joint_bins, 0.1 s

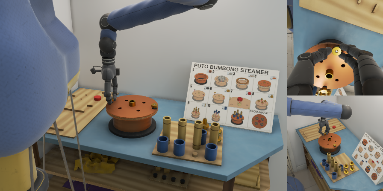R joints 79 39 -107 115 -72 -18 163, 602 -171 135, 0 0 -100, 100 1 0, 21, tips 0 -21 176, 15 23 178, -15 22 178. Torso joints 903. Base. Camera -616 -450 696, 91 9 -40, 10 -100 0

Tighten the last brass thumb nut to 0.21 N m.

129 128 126 128 129 128 100 48 128 126 128 128 130 128 128 130 128 128 128 128 128
